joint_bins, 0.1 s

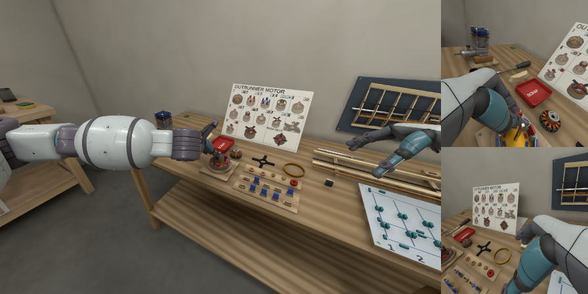R joints -26 123 58 104 129 -30 25, 773 -146 177, -18 65 -74, 97 26 -1, 119, tips 21 -14 152, 30 130 154, 6 130 155. L joints 116 73 -89 131 31 -80 146, 726 332 59, 60 -31 -74, -42 -91 3, 0, tips 22 -48 153, 25 -67 155, 9 -55 79. Torso joints 297. Base. Head 29 32. Camera 252 43 442, 74 40 -54, 48 -88 0

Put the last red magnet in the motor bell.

128 128 128 128 128 128 128 255 128 128 128 128 128 128 128 128 128 127 128 128 128 127 128 129 0 128 128 128 128 128 128 128 128 128 128 128 128 128 128 128
